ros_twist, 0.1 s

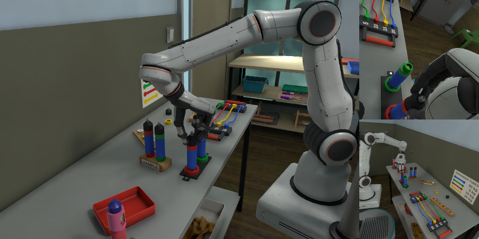R 429 206 144, 2 0 -100, -29 -96 0, 26, tips 20 43 176, 33 91 177, 8 90 177, -14 60 80, -31 59 72. Base. Camera -73 828 567, 61 -68 -41, -75 -66 -1

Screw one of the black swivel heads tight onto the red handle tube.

twist: {linear: {x: 0.001, y: -0.007, z: 0.002}, angular: {x: -0.02, y: 0.00, z: -2.08}}
gripper: {position: 0.012}
thumb: {thumb_x: 0.000, thumb_y: 0.000, thumb_z: 0.000}
index: {index_x: 0.000, index_y: 0.000, index_z: 0.000}
middle: {middle_x: 0.000, middle_y: 0.000, middle_z: 0.000}
ring: {ring_x: 0.000, ring_y: 0.000, ring_z: 0.000}
little: {little_x: 0.000, little_y: 0.000, little_z: 0.000}
cmd_vel: {linear: {x: 0.000, y: 0.000}, angular: {z: 0.00}}
